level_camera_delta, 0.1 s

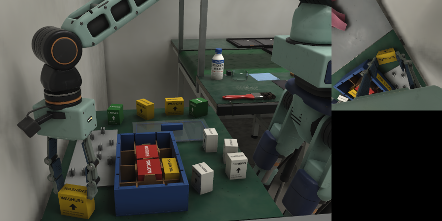R -184 389 532, 0 100 0, -97 0 22, 61. Camera 1217, 0 39 92, 100 0 0

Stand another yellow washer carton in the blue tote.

R501488501500500500491
